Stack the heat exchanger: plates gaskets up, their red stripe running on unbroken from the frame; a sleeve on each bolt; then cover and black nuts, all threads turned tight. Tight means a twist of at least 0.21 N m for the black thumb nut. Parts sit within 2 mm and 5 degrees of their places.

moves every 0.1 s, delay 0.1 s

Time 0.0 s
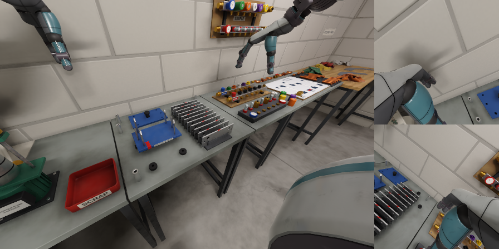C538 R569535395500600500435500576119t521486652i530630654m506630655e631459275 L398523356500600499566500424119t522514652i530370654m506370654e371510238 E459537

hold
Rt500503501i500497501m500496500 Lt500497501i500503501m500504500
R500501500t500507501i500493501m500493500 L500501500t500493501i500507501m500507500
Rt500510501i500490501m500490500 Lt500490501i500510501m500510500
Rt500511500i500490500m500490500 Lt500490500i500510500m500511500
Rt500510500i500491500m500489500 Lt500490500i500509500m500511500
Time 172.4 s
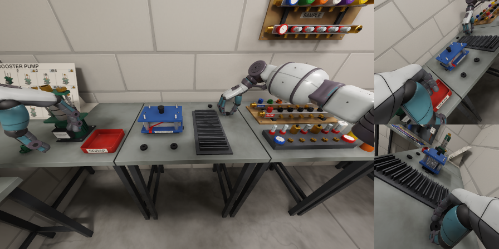C538 R555599405500600500400500505022t521536653i534578655m509579655e619546304 L406562311500600500473500404060t521482653i530402654m505402654e323538205 E499537

R482477495t501507499i499495499m499497499e498486502
R468474492500498499500t501508499
R459475489t501509498m500496498
R454478488500498500500i499494499e489489508
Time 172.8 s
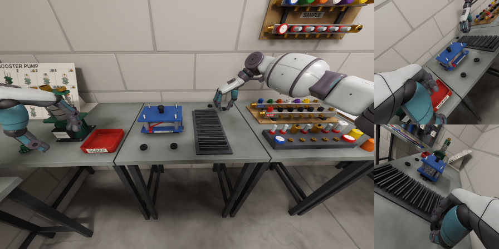C538 R546589402501600500400501503022t521536653i534577655m509578654e618541305 L406561311500600500473500404060t521482653i530402654m505402654e323538206 E499537

R454479487500498501500t502509498e488489509
R454478487500497501500i499494498e487489508
R453479487t502510498i499494498e484489510
R453479487500498500500e483489509
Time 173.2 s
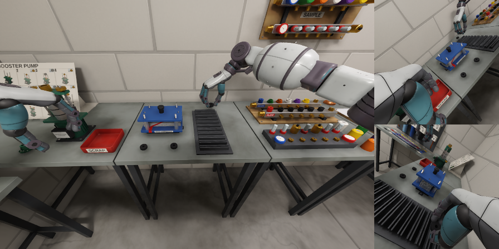C538 R523578396500600501400500500021t521536653i534577655m509578654e611535309 L406561311500600500473500404060t521482653i530402654m505402654e323538206 E499537

R453480487500498500500i499494498m499496499e481489510 L500500500
R454479487500497500500t502511497e479490511
R454479487e478489511
R454479487500498501500i499493498e478488510
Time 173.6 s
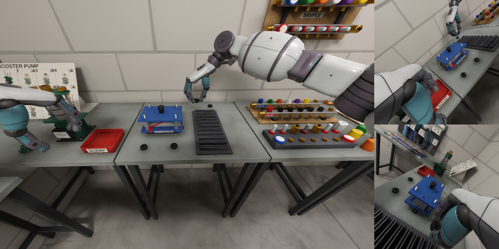C538 R505570391501600501400501496021t521536653i534577655m509578654e605531312 L406561311500600500473500404060t521482653i530402654m505402654e323538206 E499537

R455479488500498501500e477488509
R459481489500498501500e476488509
R468486491500498500500
R479490494t502512498m500495499
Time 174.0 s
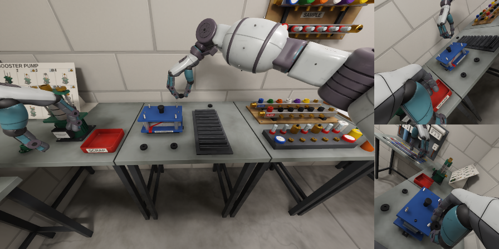C538 R486562386501600501400501493021t521537653i534577655m509578654e594526317 L406561311500600500473500404060t521482653i530402654m505402654e323538206 E499537

R490496497t502512497m500495498
R498498500500500501500
R501500500
hold
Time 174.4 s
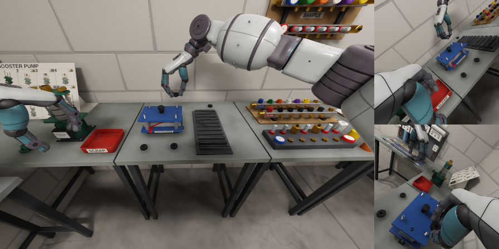C538 R483560385500600501400501493020t521537653i534577655m509578654e590524318 L406561311500600500473500404060t521482653i530402654m505402654e323538206 E499537

R500502500
R500509501499500500500
R501517501497500500500
R501522501e498510503
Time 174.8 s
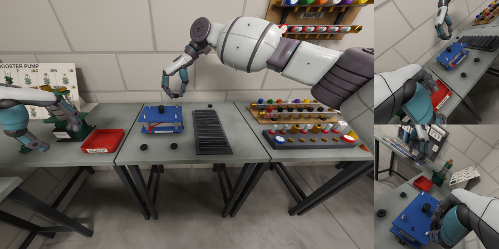C538 R483563385500600499400500493020t521537653i534577655m509578654e591526318 L406561311500600500473500404060t521482653i530402654m505402654e323538206 E499537

R500521501498500500500e500508501
R500516500
R500511500
R500510500
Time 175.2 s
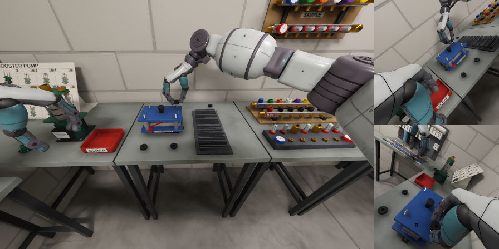C538 R483570385500600497400500493020t521537653i534577655m509578654e590529319 L406561311500600500473500404060t521482653i530402654m505402654e323538206 E499537

R500511500500502500500i498492497
R501508500500517500500e516494493
R501503500500532500500e526481487
R501501499501532501500
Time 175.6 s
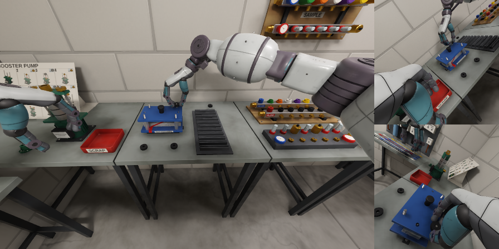C538 R483574385500600496401500510020t521537653i534577654m509577654e593530318 L406561311500600500473500404060t521482653i530402654m505402654e323538205 E499537

R501502500501517501500
hold
hold
R500501500
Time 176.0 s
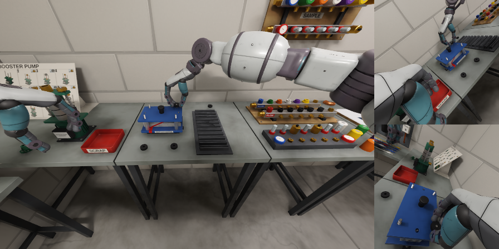C538 R483574385499600497405499531020t521537653i534577654m509578654e600525314 L406562311500600500473500404060t521482653i530402654m505402654e323538206 E499537

R500501500501501500500t501506499i499496499m500498499
R500502500503501501500t500501500i500499500m500499500
R496502497503500501500t500499500i500501500m500501500
R486502493502500501500
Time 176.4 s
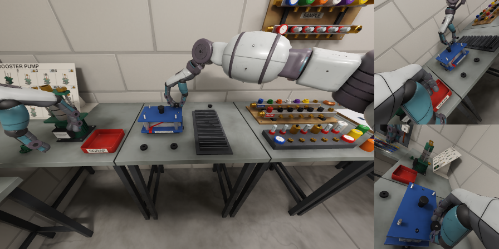C538 R482574385498600501405498532023t520535653i534577654m509578654e601525314 L406561311500600500473500404060t521482653i530402654m505402654e323538206 E499537

R477502493t501500500i500502500m500501500
R471500498t502503499i500502500m500502500e481496508
R472500508t501505498i500505500m500505500e476497510
R479501520t497503498i500509500m500508500e476502510
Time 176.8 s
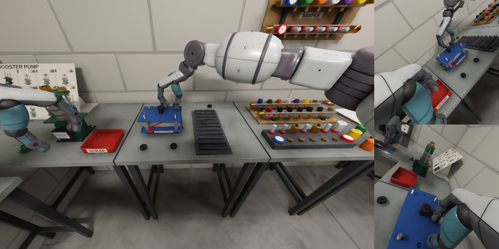C537 R473575383497600501405497532033t525527654i534579654m509580654e596524316 L406561311500600500473500404060t521482653i530402654m505402654e323538206 E499537

R493501525t495496499i500511501m500511501e483504507
R508501523t495489499i500512500m500512500e494506503
R518500515t495483500i500511500m500511500e505506499
R521501503t495480500e514503495
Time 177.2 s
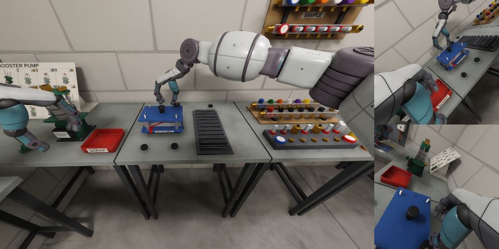C538 R473574392497600501405497532044t520531651i534595655m509595654e590526318 L406561311500600500473500404060t521482653i530402654m505402654e323538205 E499537

R519501491t498478501e520501492
R511501482t502483501e520498491
R500499480t503495501
R489499483t503505501
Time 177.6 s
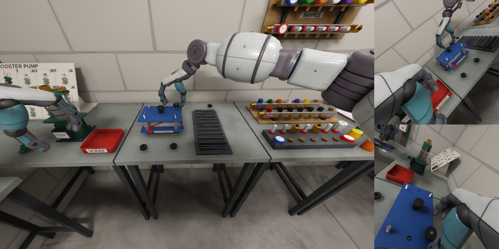C538 R477575387497600502405497532070t519508653i534598655m509598654e596525316 L406561311500600500473500404060t521482653i530402654m505402654e323538206 E499537

R481501489t502509501
R478501498t502508500
R480500508t501510500
R485500519t498512500e479501508
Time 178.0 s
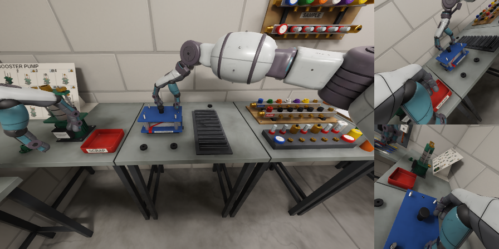C538 R470575384497600501405497532068t525510653i534598655m509598654e593525317 L406561311500600500473500404060t521482653i530402654m505402654e323538206 E499537

R495500524t495510499e484502506
R510501523t491507499e496504502
R521501514t493501500e508505498
R525500503t495497500e516503495
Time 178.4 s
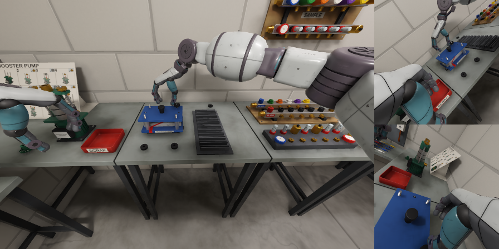C538 R471574393497600501405497532051t520527652i534598655m509598654e589525319 L406561311500600500473500404060t521482653i530402654m505402654e323538205 E499537

R521500491t498493501e521501492
R513501482t501490501e520500492
R502501479t505490501e513496494
R491501480t509494501
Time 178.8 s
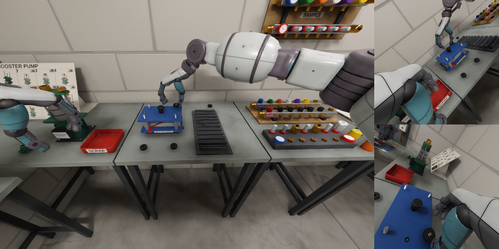C538 R477575388497600501405497532059t512519652i534598655m509598654e594526316 L406561311500600500473500404060t521482653i530402654m505402654e323538205 E499537

R482499486t510499501
R477500496t509504501
R478500507t506508500
R484501518t501511500
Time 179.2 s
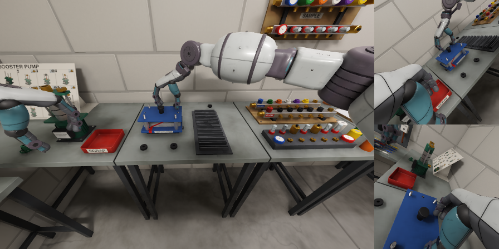C537 R470575385497600501405497532068t526509654i534598655m509598654e593525317 L406561311500600500473500404060t521482653i530402654m505402654e323538206 E499537

R496501523t497509500e485504506
R510501522t494506500e496504502
R520500514t492502499e507502498
R525501503t492496500
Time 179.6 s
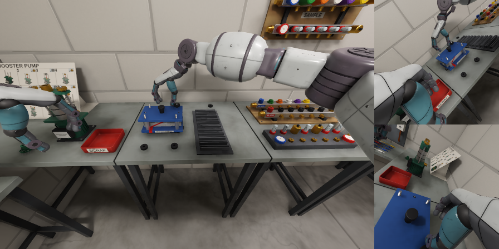C538 R470574392497600501405497533052t527526653i534598655m509598654e587525319 L406561311500600500473500404060t521482653i530402654m505402654e323538206 E499537

R522501492t494490500
R515502482t498486501
R504501478t503485501
R492500478t508490501e505493497
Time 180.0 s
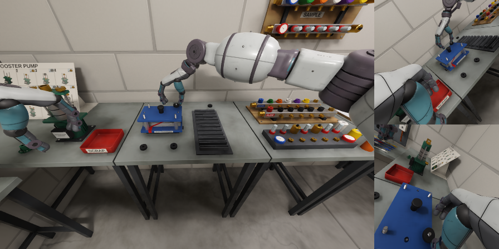C538 R477575389497600501405497532059t513519652i534598655m509598654e594526316 L406561311500600500473500404060t521482653i530402654m505402654e323538205 E499537

R482500485t509496501
R476500496t508502501
R478500507t505506501
R485500518t501510500
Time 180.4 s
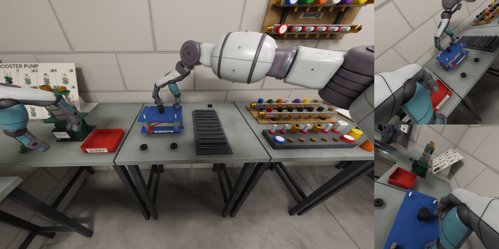C537 R470575384497600501405497532070t525508653i534598655m509598654e593524317 L406561311500600500473500404060t521482653i530402654m505402654e323538206 E499537

R496500524t497510500
R510501523t494508500e494504503
R521501516t491503500e507503498
R526501504t491497500e519502493
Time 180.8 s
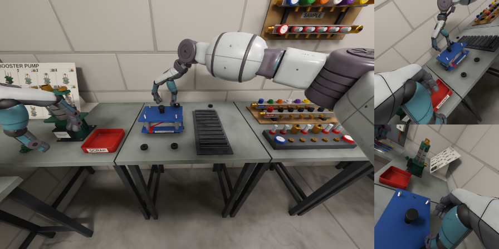C538 R470575392497600501406497533053t527525653i534598655m509598654e587526319 L406561311500600500473500404060t521482653i530402654m505402654e323538206 E499537

R523502496t493492500e518502494
R513502495t498488501
Rt501489501
Rt502493500
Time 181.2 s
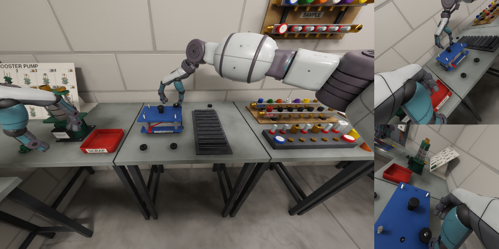C538 R477575392497600501405497532058t518519653i534598655m509598654e593526317 L406561311500600500473500404060t521482653i530402654m505402654e323538206 E499537

Rt502495500
Rt503497500
R501500499t503499500
R502500490t503500500
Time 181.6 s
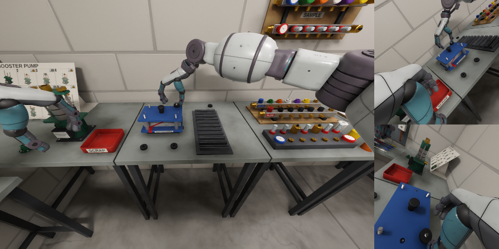C538 R477575392497600501405497532064t519514653i534598655m509598654e593526317 L406561311500600500473500404060t521482653i530402654m505402654e323538206 E499537

R502500481t503501500
R495499479t504502500
R486499482t505503500e500495499
R479500492t503505500e489495504
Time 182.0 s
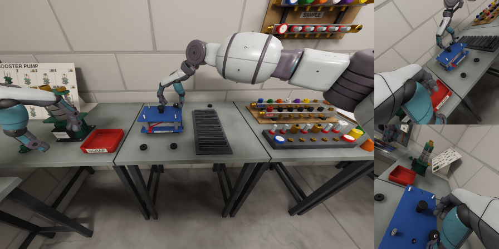C538 R476575385497600501405497532066t521512653i534598655m509598654e596526316 L406561311500600500473500404060t521482653i530402654m505402654e323538206 E499537

R476500502t502507500e480497508
R481501514e478502509
R490500523t498506500e480504508
R505501524t496503500e491506504
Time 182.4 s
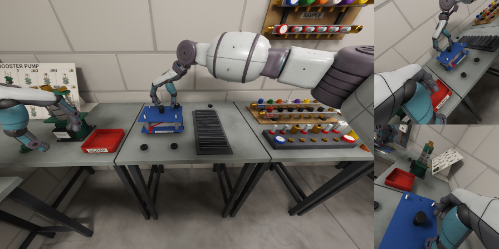C538 R467575389497600501405497532058t526520653i534598655m509598654e588525319 L406561311500600500473500404060t521482653i530402654m505402654e323538206 E499537

R516500520e503504499
R524501508t496498500e513502496
R526501496t496495501
R520501484t499492501
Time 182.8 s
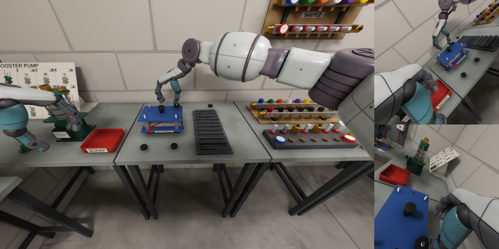C538 R475575393497600501405497532053t518525653i534598655m509598654e592526318 L406561311500600500473500404060t521482653i530402654m505402654e323538205 E499537

R511500477t502491501
R497500475t506490501
R484500478t507495501e500494499
R476500490t505499500e488493504
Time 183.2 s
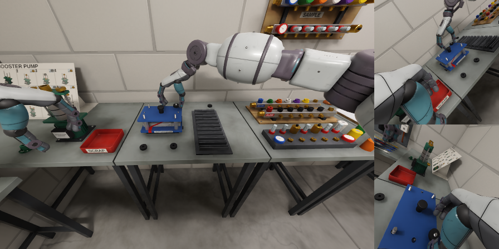C538 R476575385497600501405497532065t519513654i534598655m509598654e597526316 L406561311500600500473500404060t521482653i530402654m505402654e323538206 E499537

R474500502t503502500e479496508
R480501515t501504500e477501509
R490500524t500504500e478504509
R506502525t497504499e490508505
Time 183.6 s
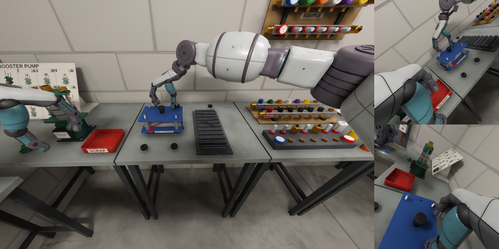C538 R467575387497600501405497532063t527515654i534598655m509598654e589524319 L406561311500600500473500404060t521482653i530402654m505402654e323538206 E499537

R518501521t494502499e504506499
R526501509e514504496
R528501497t496495500e523503492
R519501493t499493501e517501494
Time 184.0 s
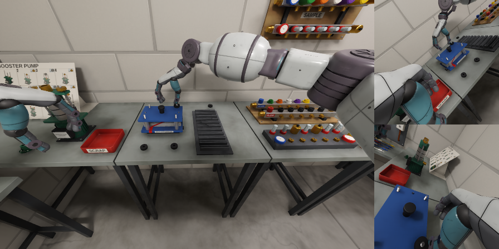C538 R474575393497600501405497532054t520524652i534598655m509598654e589526319 L406561311500600500473500404060t521482653i530402654m505402654e323538205 E499537

Rt501492501
Rt502494501
Rt502499500
R502500499t502502500i500499500m500499500
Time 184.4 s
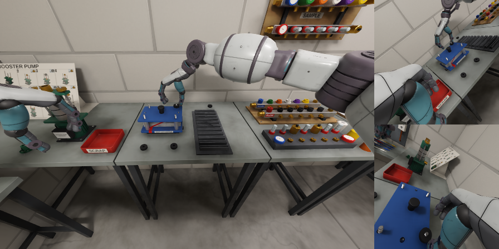C538 R477575392497600501405497532062t519516653i534598655m509598654e593527317 L406561311500600500473500404060t521482653i530402654m505402654e323538206 E499537

R511501487t502506500i500495500m500496500
R519501475t502501500m500495500
R515502479i500495500m500496500
R506502492i500495500m500496500
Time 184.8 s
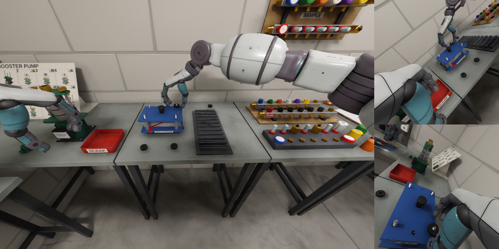C538 R482575386497600502405497532055t521519653i534594655m509594654e599527315 L406561311500600500473500404060t521482653i530402654m505402654e323538206 E499537

R500502500i500495500m500496500
Rt500499500i500495500m500496500
Ri500495500m500496500
Ri500495500m500496500
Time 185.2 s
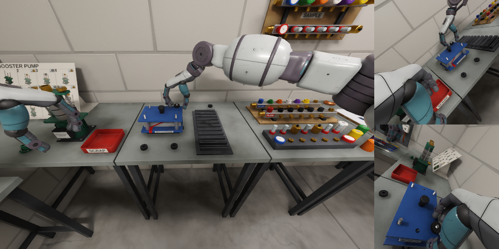C538 R482576385497600501405497532051t521517653i534588655m509589654e602527313 L406562311500600500473500404060t521482653i530402654m505402654e323538205 E499537

Ri500495500m500496500
Ri500495500m500496500
Ri500495500m500496500
Ri500494500m500496500
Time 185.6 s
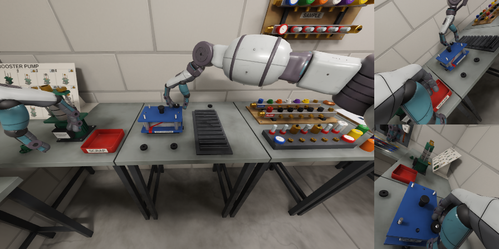C538 R482576385497600501405497532046t521517653i534582655m509584654e602527314 L406561311500600500473500404060t521482653i530402654m505402654e323538206 E499537

Ri500494500m500496500
Ri500494500m500496500
Ri499494500m500496500
Ri499498499m500496500
